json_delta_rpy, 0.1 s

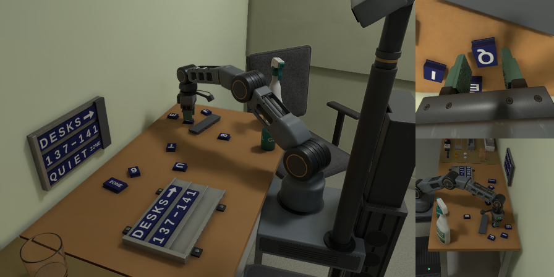R 568 -322 37, 1 0 -100, -13 99 -1, 47. Base. Camera 111 970 690, 24 -84 -49, -96 -27 0

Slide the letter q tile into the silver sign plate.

{"arm": {"position": {"x": 0.4, "y": 0.3, "z": -6.8}, "rotation": {"roll": 0.0, "pitch": 0.0, "yaw": 0.3}}}
